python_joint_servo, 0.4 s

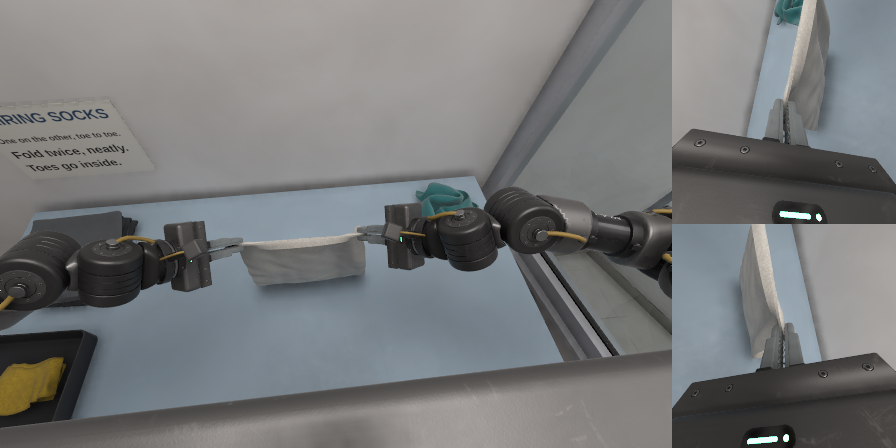R joints 48 48 -73 134 -33 -43 28, 440 -98 1103, 50 62 -61, 78 0 63, 4. L joints 29 53 -46 135 -45 -34 24, 439 156 1104, 50 -61 -61, -78 0 -63, 4. Torso joints 940. Base. Head -6 56. Camera 121 -7 1624, 55 -6 -83, -10 -99 0
right.servo_j([0.830, 0.839, -1.280, 2.339, -0.571, -0.749, 0.487])
right.gripper.move(0.004)
left.servo_j([0.503, 0.917, -0.799, 2.353, -0.792, -0.598, 0.422])
left.gripper.move(0.004)
torso.move(0.940)
base.move(0.000, 0.000, 0.000)
head.move(-0.104, 0.979)

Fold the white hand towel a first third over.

right.servo_j([0.747, 0.845, -1.313, 2.343, -0.558, -0.753, 0.495])
left.servo_j([0.414, 0.927, -0.832, 2.360, -0.776, -0.607, 0.428])
left.gripper.move(0.003)
